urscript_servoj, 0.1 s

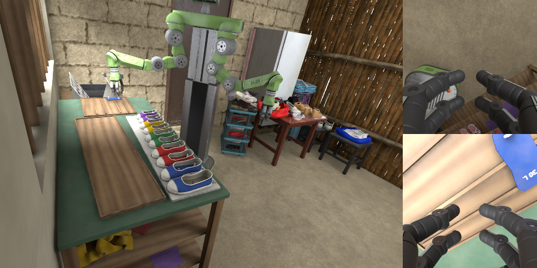R joints 51 -21 86 36 131 136 -118, 337 -491 885, -3 10 -99, -96 -28 0, 22, tips 19 -19 147, 18 19 147, -18 19 147, -18 -19 147. L joints 72 -21 74 64 111 158 -126, 200 564 930, 0 0 -100, 96 27 0, 12, tips 18 15 147, 18 -14 147, -18 -14 147, -18 14 147. Torso joints 720. Base. Camera 1630 598 1420, -86 -27 -44, -36 92 13
servoj([0.8816, -0.3644, 1.5013, 0.6314, 2.2910, 2.3792, -2.0532]) # right
rq_move(210) # right
set_thumb([0.019, -0.019, 0.147]) # right
set_index([0.018, 0.019, 0.147]) # right
set_middle([-0.018, 0.019, 0.147]) # right
set_ring([-0.018, -0.019, 0.147]) # right
servoj([1.2546, -0.3675, 1.2920, 1.1142, 1.9324, 2.7658, -2.1926]) # left
rq_move(230) # left
set_thumb([0.018, 0.015, 0.147]) # left
set_index([0.018, -0.014, 0.147]) # left
set_middle([-0.018, -0.014, 0.147]) # left
set_ring([-0.018, 0.014, 0.147]) # left
set_torso([0.720])
set_base([0.000, 0.000, 0.0000])

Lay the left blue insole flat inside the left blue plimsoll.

servoj([0.9731, -0.1482, 1.4363, 0.4137, 2.2856, 2.3105, -2.4499]) # right
set_thumb([0.019, -0.020, 0.147]) # right
set_index([0.018, 0.019, 0.146]) # right
set_middle([-0.018, 0.019, 0.146]) # right
set_ring([-0.018, -0.019, 0.146]) # right
servoj([1.2538, -0.3684, 1.2922, 1.1153, 1.9315, 2.7655, -2.1920]) # left
rq_move(229) # left
set_middle([-0.018, -0.015, 0.147]) # left
set_ring([-0.018, 0.015, 0.147]) # left
set_base([0.000, 0.000, -0.0001])
